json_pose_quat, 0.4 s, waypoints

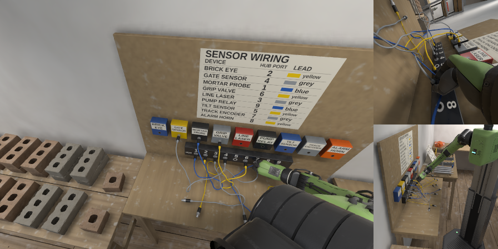R 280 -568 930, 59 -30 -75, 71 64 30, 2, tips 11 34 125, 17 56 126, 7 45 62, -10 44 55. Base. Head -34 46. Camera 114 -44 1675, 58 -39 -72, -56 -83 0
{"arm": {"position": [0.280, -0.568, 0.930], "rotation": [0.354, 0.426, 0.832, -0.001], "gripper": 0.002, "thumb": [0.011, 0.034, 0.125], "index": [0.017, 0.056, 0.126], "middle": [0.007, 0.045, 0.062], "ring": [-0.010, 0.044, 0.055]}, "base": [0.000, 0.000, 0.000], "head": [-0.599, 0.800]}

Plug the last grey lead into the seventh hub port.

{"arm": {"position": [0.292, -0.576, 0.932], "rotation": [0.358, 0.426, 0.830, -0.023], "gripper": 0.000, "thumb": [0.019, 0.074, 0.105], "index": [0.024, 0.019, 0.104]}, "head": [-0.595, 0.798]}
